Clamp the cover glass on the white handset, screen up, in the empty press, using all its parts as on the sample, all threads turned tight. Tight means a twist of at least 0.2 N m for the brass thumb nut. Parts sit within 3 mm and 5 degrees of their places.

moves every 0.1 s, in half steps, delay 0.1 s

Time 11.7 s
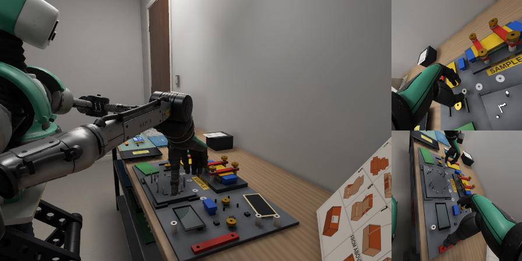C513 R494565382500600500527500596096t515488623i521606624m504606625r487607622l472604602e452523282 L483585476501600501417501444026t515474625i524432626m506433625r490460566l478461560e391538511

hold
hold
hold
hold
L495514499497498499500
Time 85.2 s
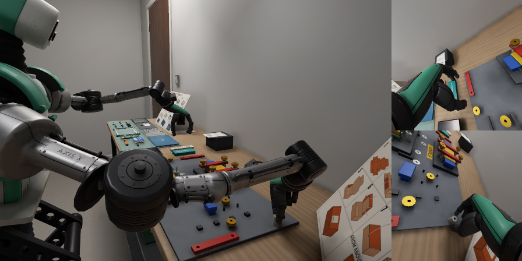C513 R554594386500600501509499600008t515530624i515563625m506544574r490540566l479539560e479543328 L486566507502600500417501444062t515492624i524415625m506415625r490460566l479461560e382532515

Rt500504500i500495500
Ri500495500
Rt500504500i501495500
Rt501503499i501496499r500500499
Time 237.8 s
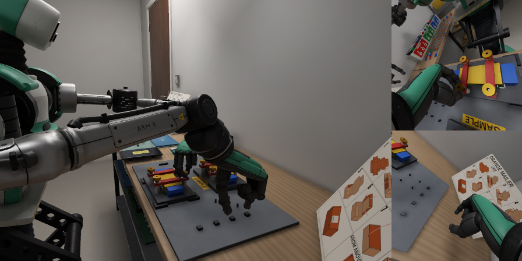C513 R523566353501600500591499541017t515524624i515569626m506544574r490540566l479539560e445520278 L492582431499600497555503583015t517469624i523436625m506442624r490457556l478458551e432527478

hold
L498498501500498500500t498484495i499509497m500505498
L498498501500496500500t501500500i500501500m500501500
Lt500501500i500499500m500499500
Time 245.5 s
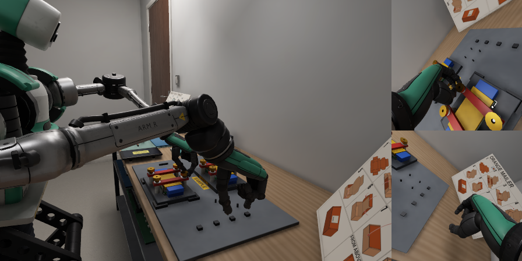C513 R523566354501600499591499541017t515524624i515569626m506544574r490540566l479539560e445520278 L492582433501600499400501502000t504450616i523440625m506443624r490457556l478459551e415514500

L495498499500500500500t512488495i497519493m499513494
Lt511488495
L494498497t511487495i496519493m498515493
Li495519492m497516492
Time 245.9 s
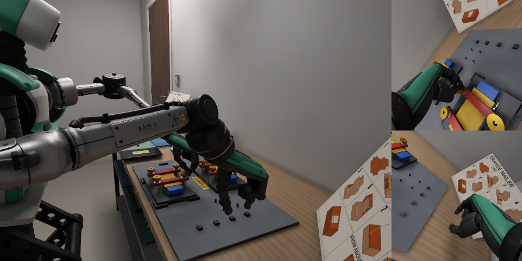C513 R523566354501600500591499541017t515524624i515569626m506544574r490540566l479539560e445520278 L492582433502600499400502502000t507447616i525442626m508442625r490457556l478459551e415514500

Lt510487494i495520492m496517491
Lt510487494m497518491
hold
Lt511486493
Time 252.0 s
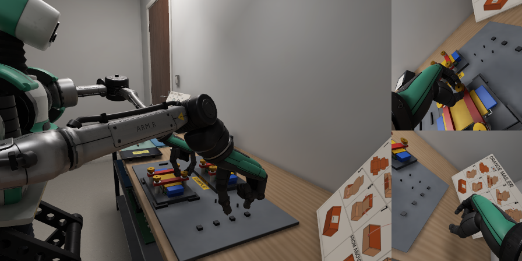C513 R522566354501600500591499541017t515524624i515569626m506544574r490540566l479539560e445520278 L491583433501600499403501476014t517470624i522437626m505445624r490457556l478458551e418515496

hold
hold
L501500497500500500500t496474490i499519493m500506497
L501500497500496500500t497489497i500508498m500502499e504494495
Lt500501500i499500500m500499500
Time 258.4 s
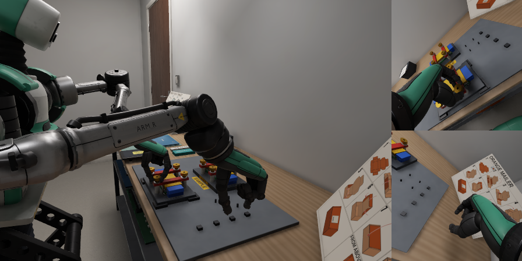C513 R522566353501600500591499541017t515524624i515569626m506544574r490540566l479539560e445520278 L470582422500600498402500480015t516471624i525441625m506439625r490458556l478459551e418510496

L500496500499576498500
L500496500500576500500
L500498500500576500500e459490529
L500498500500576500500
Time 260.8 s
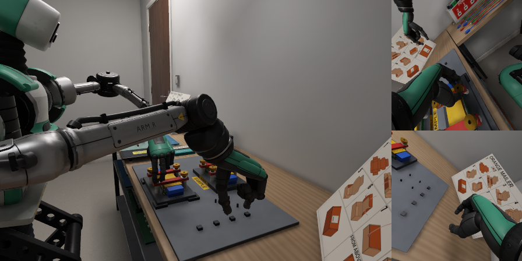C513 R522566353501600500591499541017t515524624i515569626m506544574r490540566l479539560e445520278 L470582422500600497464503593014t512469623i526441625m505440624r490457556l478458551e407513505

L499500498500542500500
L497500499500540500500
L497500499500526500500t501471488
hold
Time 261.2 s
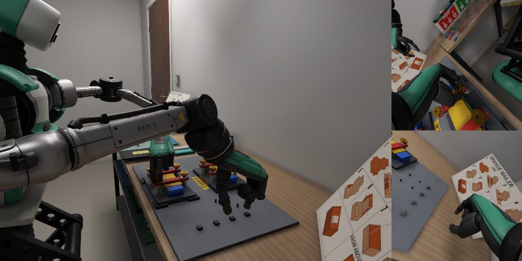C513 R523566353501600500591499541017t515524624i515569626m506544574r490540566l479539560e445520278 L470582422500600497487503599014t514470623i526440625m505441624r490457556l478458551e410518504

Li495518492
L497498499501502502500
hold
hold
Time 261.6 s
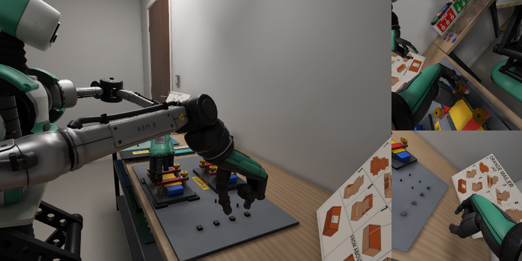C513 R523566353501600500591499541017t515524624i515569626m506544574r490540566l479539560e445520278 L470582422499600497489502599014t514470623i526440625m505442624r490457556l478458551e410518503

L497500499500514500500
L497500499500526500500
L497500499500532500500i494519492m501512494e516506488
L497500499500532500500
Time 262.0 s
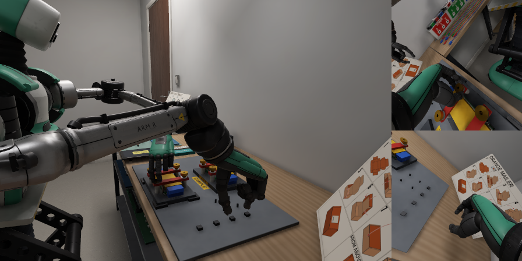C513 R523566353501600500591499541017t515524624i515569626m506544574r490540566l479539560e445520278 L470582422499600497503503600014t516470624i525439626m505442624r490457556l478458551e413520502

L496498500502520499500
L496500500502508499500m500510495
hold
L497500502500502500500
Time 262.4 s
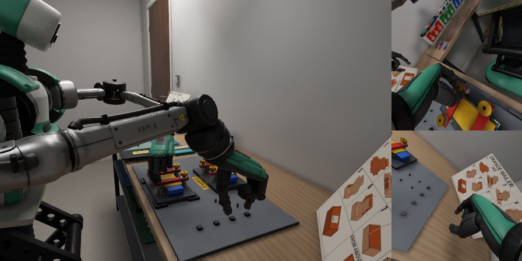C513 R523566353501600500591499541017t515524624i515569626m506544574r490540566l479539560e445520278 L470582422500600498511502599015t518470624i521438626m505442624r490457556l478458551e414520501

Lt495470487
hold
L498500501500504500500
L498500501500516500500t494470487i499522491
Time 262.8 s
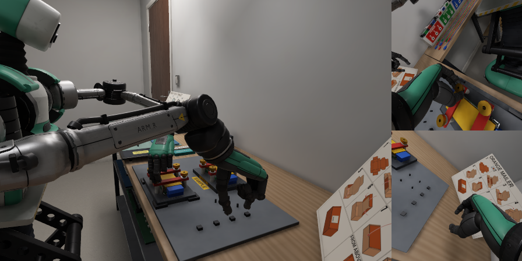C513 R523566353501600500591499541017t515524624i515569626m506544574r490540566l479539560e445520278 L470582422500600497513503599015t518470624i521438626m505442624r490457556l478458551e414520500

L498500501502532499500
L498500501502540499500
L498500501500540500500t493471487
L498498501500526500500e518498483
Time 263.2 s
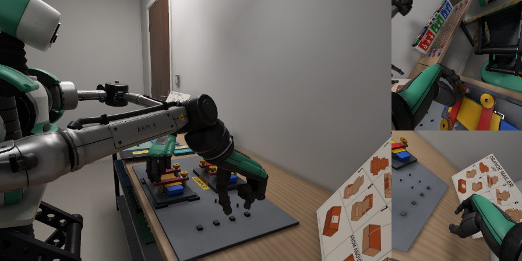C513 R523566353501600500591499541017t515524624i515569626m506544574r490540566l479539560e445520278 L470582422499600498536502593014t518470623i525438626m505442624r490457556l478458551e419523496

hold
Lt492471487m501510495
hold
Rt500497500i500502500 Lt494478492i496517494m500508497
Rt500492500i500508500 L498500501502500499500t497492498i499506498m500503499
Rt500487500i500513500 L498500501502498499500t500501500i500499500m500499500
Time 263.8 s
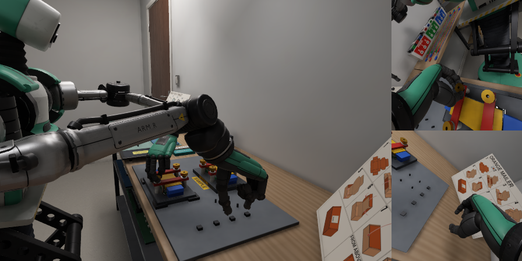C513 R523566353501600500591499541019t515523624i515571626m506544574r490540566l479539560e445520278 L470582422499600498539502592015t518470624i524438626m504442624r490457556l478458551e420522496

Rt500483500i500516500 L498500501500498500500t500501500
Rt500482500i500517500 Lt499502500i500499500m500498500
Rt500482500i500517500 Lt499502500i500498500m500497500
Rt500483499i500516498 L496496505500498500500t499502500i500497500m500496500
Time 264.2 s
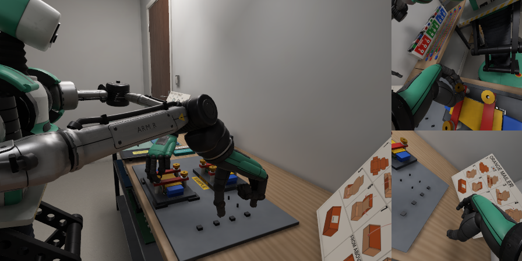C513 R523566353501600500591499541049t515503625i515591626m506544574r490540566l479539560e445520278 L471582422499600498538502592019t518473624i525436626m504441624r490457556l478458551e420522496

Rt500488498i500511497 L493474516500488500500t498508500i499490499m501488500r500501504l500500502
L490450534500476500500t498503500i499496499m501492500l501502505
L481448562500454500500t498506500i499494499m502489499r500501503l500501503
Rt500499500 L473458585500436500500t499509500i500492500m501489500r501502504l501502505e397468570
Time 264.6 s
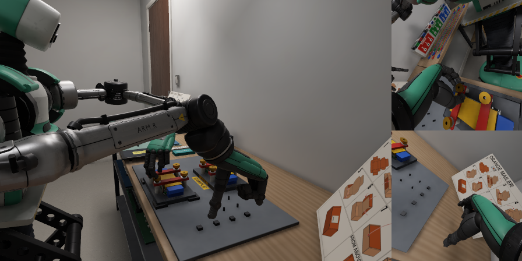C513 R523566353501600500591499541068t515489623i515601625m506544574r490540566l479539560e445520278 L469575427500600498527502596033t516478624i524429625m505430625r490458560l478459554e411518503

Rt500499500 L469466597501426502500t499515500i500486500m501487500r500502504
L467468598501424502500t499518500i500483500m500486500
L467472598500424500500t499518501i500483500m500484501r500500502l500500502
L470470599500424500500t500515500i500484500m500483500r500500502
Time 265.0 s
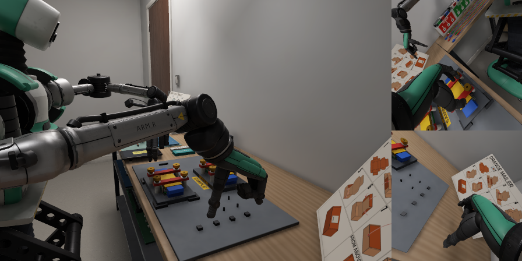C513 R522566354501600500591499541070t515488623i515601625m506544574r490540566l479539560e445520278 L463568447500600498473502596067t515495624i524412625m506413625r490460564l479461558e384514516

L470470599501424502500t500514499i499487500m500484501
L470470599499424503500m500489500
L470470599501424502500t500505499i500495499
L471470598501426502500
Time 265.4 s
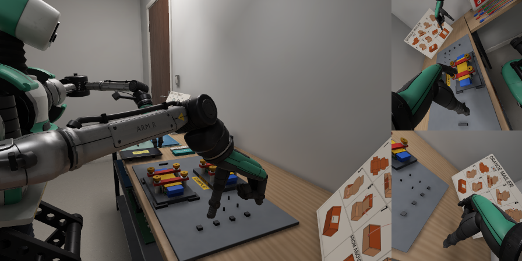C513 R522566353501600500591499541069t515488623i515601625m506544574r490540566l479539560e445520278 L456562468500600498426502568096t515511623i523397625m506394626r490460566l478461559e359516517

L474472587501434502500
L479478570501444502500
L488486542500466500500
hold
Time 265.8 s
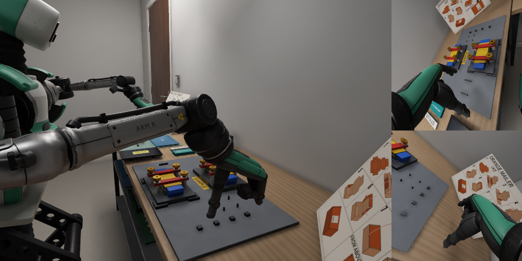C513 R522566353501600500591499541069t515488623i515601625m506544574r490540566l479539560e445520278 L451557485501600498404501529096t515512623i524394624m506394625r490460566l478461559e347518515

L501500502
hold
hold
hold
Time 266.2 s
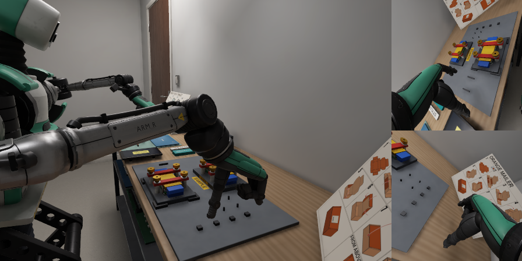C513 R522566353501600500591499541069t515488623i515601625m506544574r490540566l479539560e445520278 L451557486501600498404501527096t515512623i524394624m506394625r490460566l478461559e347518515

L499500498
L499502498
hold
hold
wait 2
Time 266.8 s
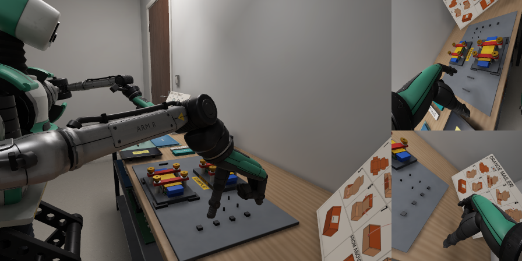C513 R522566353501600500591499541069t515488623i515601625m506544574r490540566l479539560e445520278 L451557486501600498404501527096t515512623i524394624m506394625r490460566l478461559e347518515

hold
hold
hold
hold
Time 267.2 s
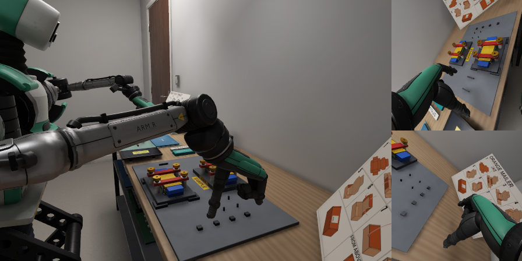C513 R522566353501600500591499541069t515488623i515601625m506544574r490540566l479539560e445520278 L451557486501600498404501527096t515512623i524394624m506394625r490460566l478461559e347518515

hold
hold
hold
hold
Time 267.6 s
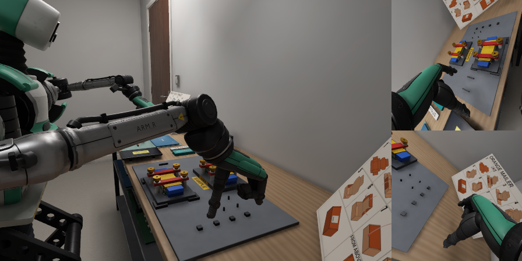C513 R522566353501600500591499541069t515488623i515601625m506544574r490540566l479539560e445520278 L451557486501600498404501527096t515512623i524394624m506394625r490460566l478461559e347518515

done
